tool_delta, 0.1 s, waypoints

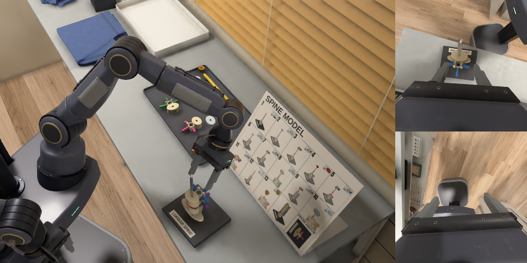R -342 939 388, 0 100 0, -53 0 -85, 110. L 2 1020 690, -37 87 -34, -67 0 74, 61. Base. Camera 1981, 0 76 65, 100 1 0

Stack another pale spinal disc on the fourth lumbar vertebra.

R500499500500500500500 L470525481510500481494 B500500500
